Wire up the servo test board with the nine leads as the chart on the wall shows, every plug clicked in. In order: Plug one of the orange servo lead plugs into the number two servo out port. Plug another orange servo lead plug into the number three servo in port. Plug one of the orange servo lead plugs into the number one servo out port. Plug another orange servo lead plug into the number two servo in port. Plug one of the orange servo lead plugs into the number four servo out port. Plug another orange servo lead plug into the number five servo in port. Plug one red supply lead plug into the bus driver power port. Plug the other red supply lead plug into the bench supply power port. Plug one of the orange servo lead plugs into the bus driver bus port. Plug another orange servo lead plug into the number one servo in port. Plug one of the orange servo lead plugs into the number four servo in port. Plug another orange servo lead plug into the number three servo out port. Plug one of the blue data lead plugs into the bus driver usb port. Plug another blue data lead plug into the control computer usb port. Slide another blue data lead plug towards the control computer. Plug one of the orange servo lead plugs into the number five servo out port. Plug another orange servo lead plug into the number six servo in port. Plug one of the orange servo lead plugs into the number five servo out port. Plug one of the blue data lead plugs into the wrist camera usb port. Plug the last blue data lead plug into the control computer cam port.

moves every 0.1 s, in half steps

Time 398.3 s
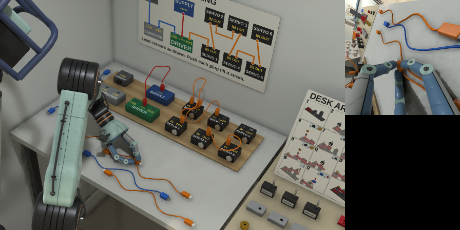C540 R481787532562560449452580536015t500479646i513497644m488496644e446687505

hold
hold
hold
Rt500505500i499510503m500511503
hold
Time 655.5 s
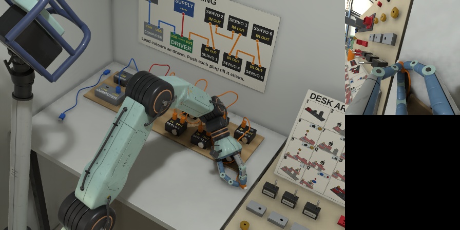C540 R568785509542564435465577553009t500490648i513503645m486503645e493694501

R501514498t500510494i486496494m514497494
R501514498t500506496i492499497m509500497
Ri491500498m509500498
Rt500508496i490500497m510500497
Rt500509496i489499496m511499496
hold
Rt500511495i487498495m513498495
Rt500495500i487498494m514498494
Rt500488499
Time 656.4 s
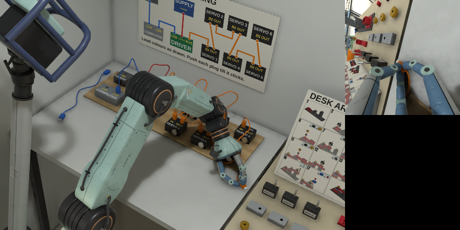C540 R568785510542564435465577554009t500488647i512501645m487501645e493695501

Rt500490498
Rt500489498i487501495m513501495
Rt500500501
Rt500505501
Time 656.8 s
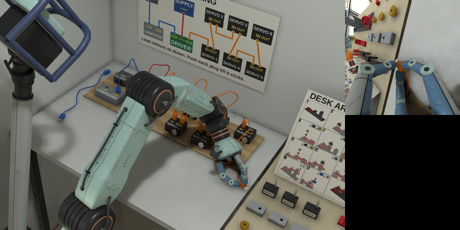C540 R568786510541565436465576555017t500476645i513499645m488499645e493695501

hold
hold
hold
hold
Rt500504501i499508502m501508502
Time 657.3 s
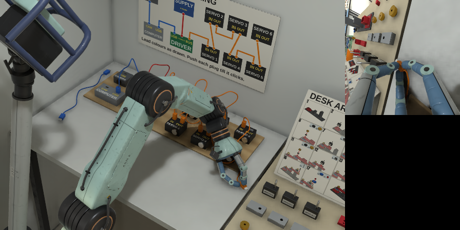C540 R568786510541565436465576555012t500483646i513499645m488499645e493695501

hold
Rt500504501
Rt500506497i491502498m509502498
Rt500516490i477495488m522495488
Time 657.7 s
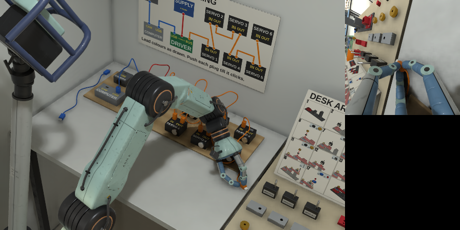C540 R568786509541564436465577554010t500486647i513500645m487500645e493695501

Rt500525483i467488476m533489476
Rt500526483i465487473m535487473
Rt500524484
Rm534488473
hold
Rt500507495
Rt500488500
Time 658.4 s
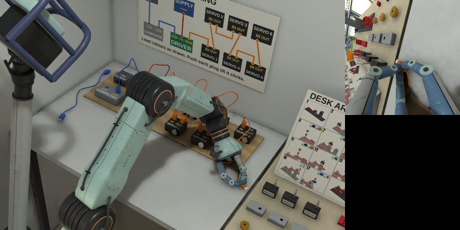C540 R568786509541564435465577554007t500489644i512499645m488498645e493695501

Rt500489498
Rt500489498i466491474m534492474
Rt500494499i466496476m534496476
Rt500502501m534498477
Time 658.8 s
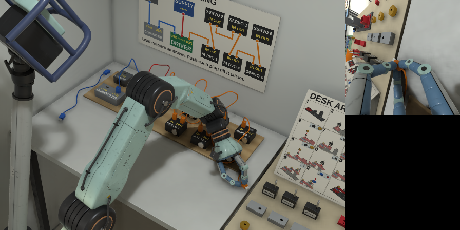C540 R568786509541565436465576555019t500476642i512492643m488492643e493695501

hold
hold
hold
hold
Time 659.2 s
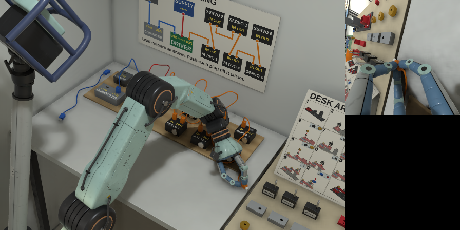C540 R568786509541565436465576555017t500479644i512493643m488492643e493695501

R500494500
R500482500
R500472500
R500468500
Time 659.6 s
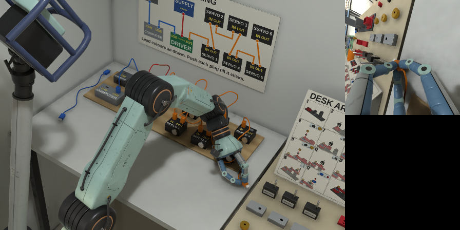C540 R568783509541564436465577554017t500479644i512493643m489492643e492693500

R500466500
R500466500
R500478500
R500492500
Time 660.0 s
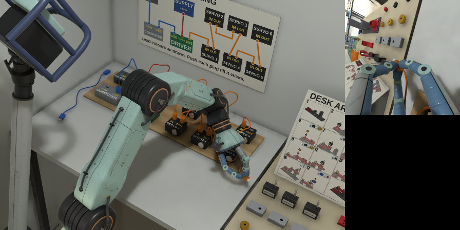C540 R568776509541564435465577554017t500479644i512493643m489492643e490691498

hold
hold
R502488501512508507500
R502474504522518514500
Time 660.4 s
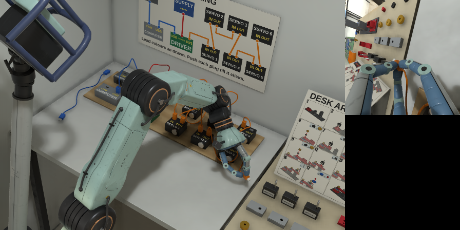C540 R568775510537569437465572559017t500479644i512493643m489492643e490691497

R502470504527522514500
R501472505528522515500
R503474507529522513500
R502474508529522513500
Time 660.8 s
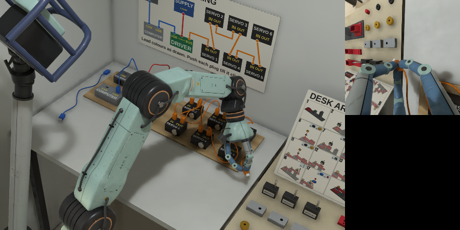C540 R568769511519584449470554578017t500479644i512493643m489492643e491689493

R501474510530524512500
R500474512530524509500
R499476513530522509500
R501478514531522507500
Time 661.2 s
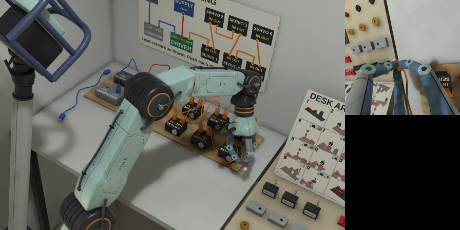C540 R567764515506594468481533593017t500479644i512493643m489492643e492688490

R501480514532522505500
R498480515530522504500
R497480517531522503500
R498482518532522501500
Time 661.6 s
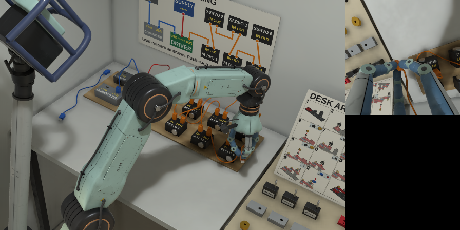C540 R567760519500600490497510599017t500479644i512493643m489492643e491686486

R497484517532522501500
R496484518532522501500
R497484520532522498500
R497486520531522495500
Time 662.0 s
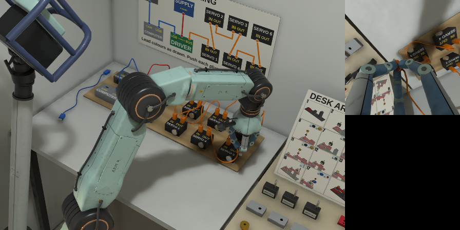C540 R566756524502599514513486598017t500479644i512493643m489492643e488683482

R495488520532522494500
R495488520532522494500
R494490522532522494500
R495494523530522493500
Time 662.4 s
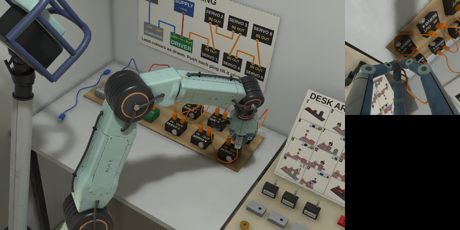C540 R565754529511593535527463589017t500479644i512493643m489492643e480679478

R494498525530522490500
R494500525531522488500
R494506522529522487500
R493514519527522486500
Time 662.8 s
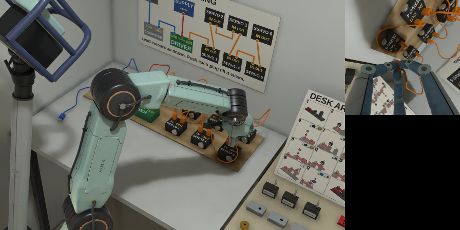C540 R565755535526582552537442573017t500479644i512493643m489492643e473676475

R493522515522518487500
R496526510518514490500
R498518503510508495500
hold
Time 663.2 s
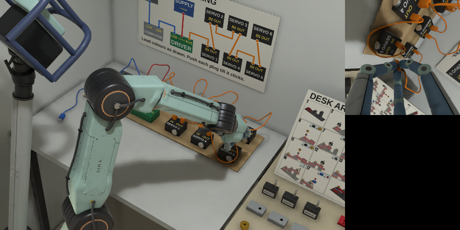C540 R564758537535574557539433563017t500479644i512493643m489492643e469675474

hold
hold
hold
R494508494501502498500
R487518487500502496500
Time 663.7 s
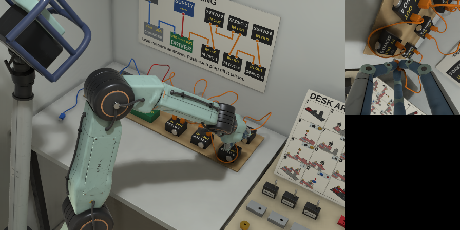C540 R564759536536574557539432563017t500479644i512493643m489492643e469675474

R487524487
R491528492
R498528496
R502524501
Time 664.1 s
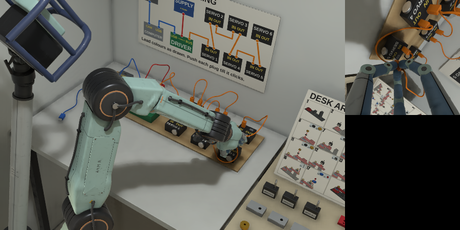C540 R562765534537573557538432562017t500479644i512493643m489492643e469675474

R506516509
R511510513
R515504518
R516502519
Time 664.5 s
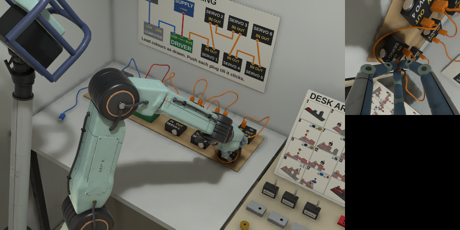C540 R564767537537573557538432562017t500479644i512493643m489492643e472676475

R515500521
R512498519
R509496515
R506496509
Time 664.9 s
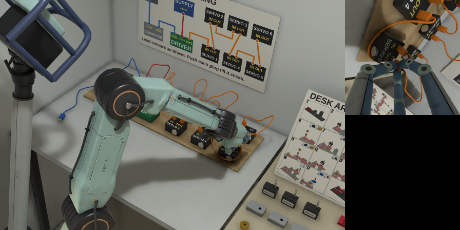C540 R567767541537573557538432563017t500479644i512492643m489492643e475677477

hold
hold
hold
R500504500500504500500
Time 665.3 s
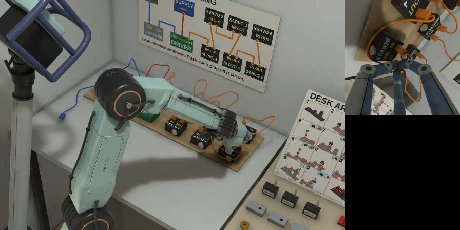C540 R567767541537573557538432562017t500479644i512492643m489492643e475677477

R499508497500506500500
R498510499
R500510500
R500510500
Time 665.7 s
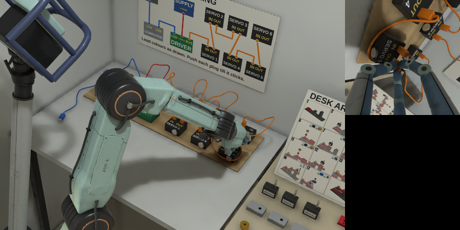C540 R567769541539573556540432561017t500479644i512493643m489492643e475677477

R500510500
R500510500
R500510500
R499510502
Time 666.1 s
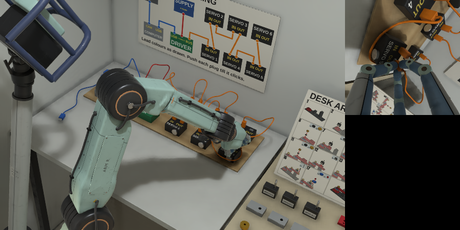C540 R567770541539573556540432561016t500479644i512493643m489493643e476678478

hold
hold
hold
R502512501
R502518501
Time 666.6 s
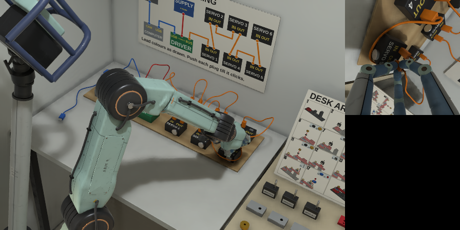C540 R567770541539573556540432561016t500480644i512493643m489493643e476678478

R501520503
R501522503
hold
hold
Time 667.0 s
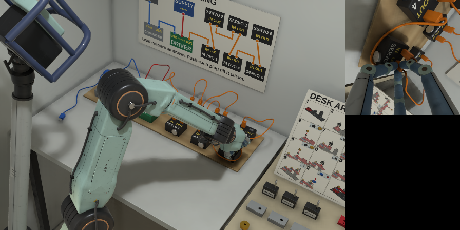C540 R567772541539573557540431561014t500480644i511495644m488494644e477678478

hold
R502508504t500501504i504512502m497513502
R502502504i509517503m491518503
R502500504i510518503m490519503
Ri509517503m492514503
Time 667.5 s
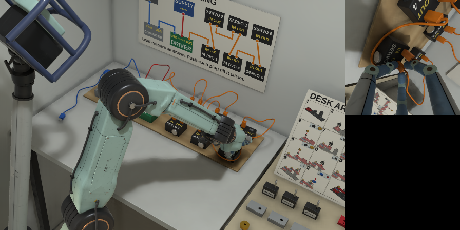C540 R567772540538573556540432562022t500481647i516506645m482509646e477678478

Rt500501501i507513502m500503501
R503496502i504509502m503497500
R502492501t500501500i502506501m504495499
R501488498i500504501
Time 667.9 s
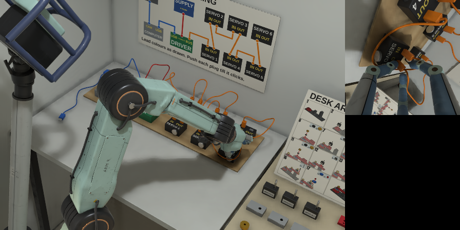C540 R567771540538573556540432562029t500480649i521515647m482511647e476678478

R499482495t500502499i499503501
R497472489t500502499i498502501
R487460483497502501500t500500499i498501501
R476446478492502505500i497499500
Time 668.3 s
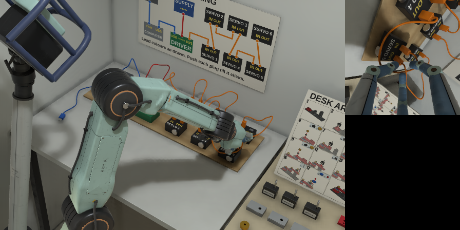C540 R566766538539574555540433562026t500482647i520515648m483510647e472676475

R455436477485500512500i497498499
R436432478477500519500i497498499
R419442483471502520500i499496499
R406452489469502521500
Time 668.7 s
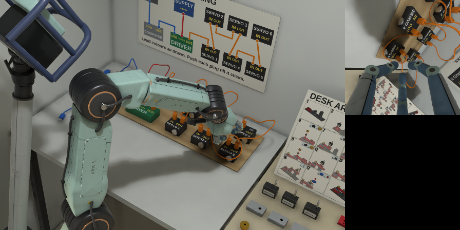C540 R552753533530585544547447570024t500481647i517512647m483510647e460673469

R397466496468502522500
R396480502468502522500
R394490508469502523500i499499500
R389496512469502523500
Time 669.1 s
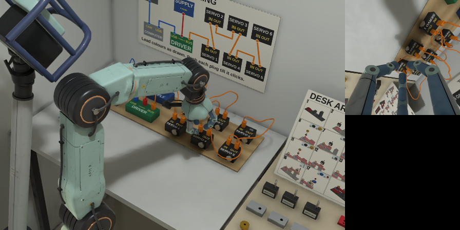C540 R530748533517596522555472579023t500481647i517510647m483510647e455672463

R389504512469502523500
R390510515469502523500
R391516518468502525500
R392520516470502526500
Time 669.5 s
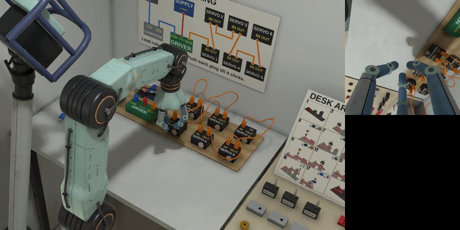C540 R506749535502600500559499580022t500481647i516509647m483510647e460672463

R398524513475500522500
R412526510481500516500
R447516503489500510500
R480506502
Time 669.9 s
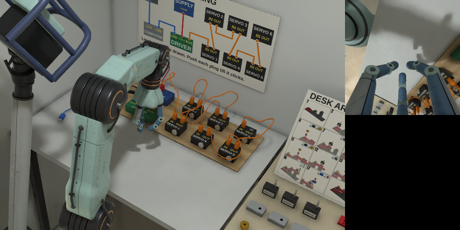C540 R489754537491599486559516579022t500481647i516509647m483510647e464673467

hold
R500502500
B500501500
B502505500
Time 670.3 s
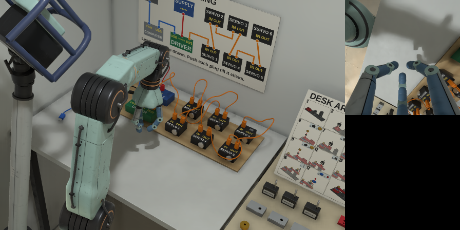C540 R488754537490599486559517579022t500481647i516509647m483510647e464673467

B506513500
B510521500
B512526500
B512527500
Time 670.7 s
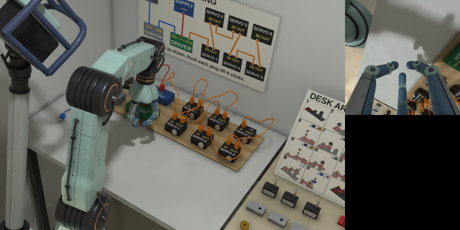C540 R484754544490599486559517579022t500481647i516509647m483510647e459673475

B511525500
B509519500
B505511500
hold
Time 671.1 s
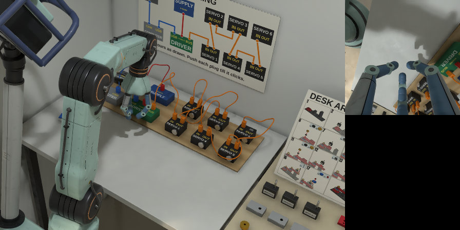C540 R478754553490598486559517579022t500481647i516509647m483510647e454673483

hold
hold
hold
hold
hold
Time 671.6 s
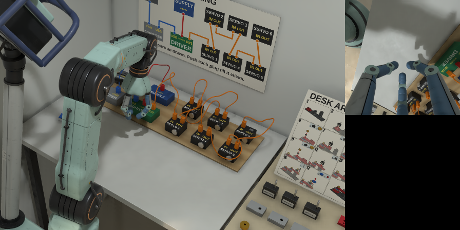C540 R479754552490598486559517579022t500481647i516509647m483510647e454673482

R468496525491500506500t500497500i502501500m498501500
R435494549483500513500
R419504560476500516500m499501500
R416512561476500516500
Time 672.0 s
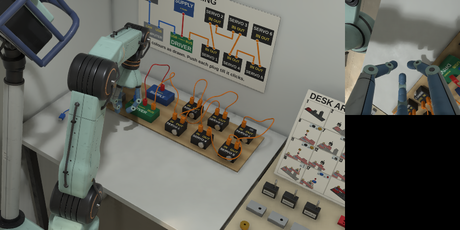C540 R467753560482595476557530576026t500478647i518510647m481511647e458676494

R413518562477500519500
R411524561477502519500
R412528559477502519500
R412530559477500519500
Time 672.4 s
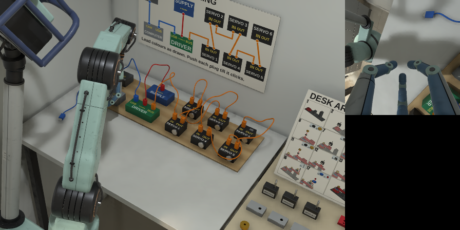C540 R448758573471587460552550569027t500478647i518510647m482511647e458685514

R413534557477500519500
R415538556477502519500
R415546551477502519500
R417552548477502519500
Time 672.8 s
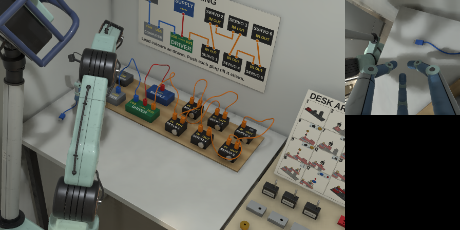C540 R430765584461574446545567559027t500478647i518510647m482511647e454699535

R428558538480502518500
R441562527482502515500
R462552512489502510500
R482536503
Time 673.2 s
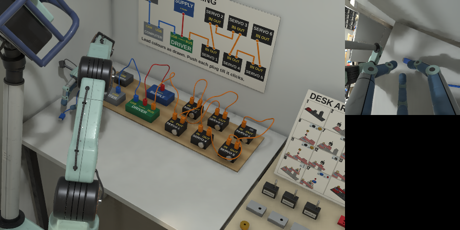C540 R417777591454562437538578550027t500478647i518510647m482511647e450713547

R494518499499500502500
hold
hold
hold
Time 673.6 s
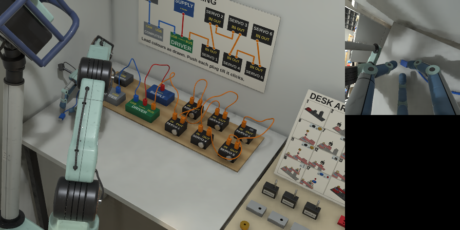C540 R416779590453561437537579549027t500478647i518510647m482511647e450714548

hold
hold
R489508484
R480518471
R484522476
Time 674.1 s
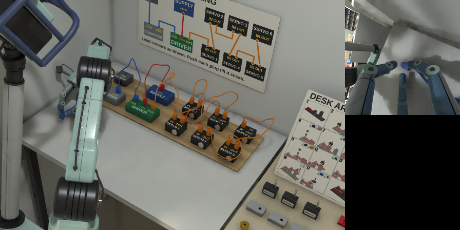C540 R414781587453562437537579549027t500478647i518510647m482511647e449712546

R493520489
R499514497
R500508500
hold
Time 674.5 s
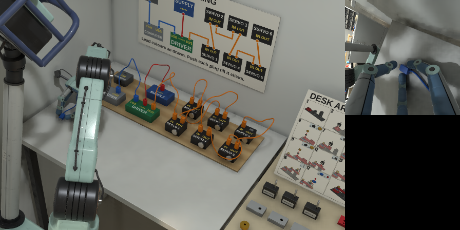C540 R413784586453561437537579549026t500478647i518509647m482510646e449712546

Ri500502500
Ri501503500
Rm500502501
Rt500506500i496500501m504499501
R500504500
Rt500506499i496499500m505499500
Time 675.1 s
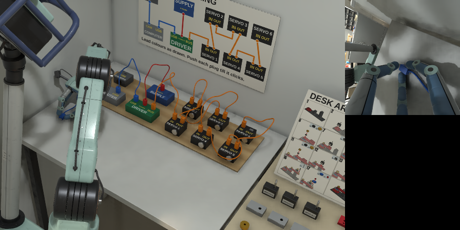C540 R413784586453562437537579549019t500483647i516507647m484507647e449712546

R500506500t500506500i495498500m506498500
R498506499t500505500i499501500m501501500
R498508499t500505500
R498510499t500506500
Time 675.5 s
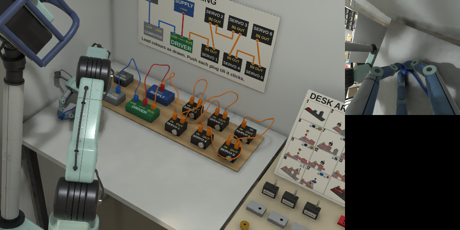C540 R413785586453562437537579549012t500489647i515505646m485505647e449712547

R500512500t500505500m501503500
R498512499
R498514499t500510494i486497494m515497494
R498516499t500520486i474491484m526490483
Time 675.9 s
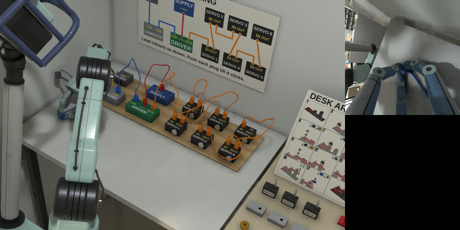C540 R413785586453561437537579549009t500491647i514503645m486503646e449713547

R498516499t500528479i466486474m534486473
hold
Rt500527481
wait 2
Rt500493499
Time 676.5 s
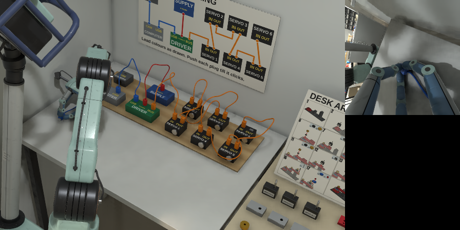C540 R413785586453561436536579549007t500492646i513501644m487502645e449713547

Rt500490498
Rt500491497i469489476m533488475
Rt500493498i470494479m533494477
Rt500499500i470497480m533497478
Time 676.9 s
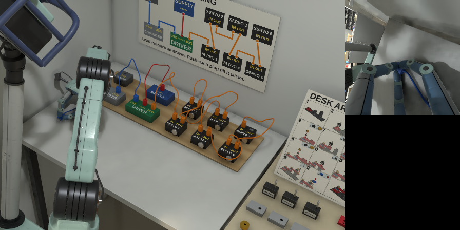C540 R413787586453561437537579549016t500480643i512494642m486494643e449713547

Rt500507502
hold
hold
hold
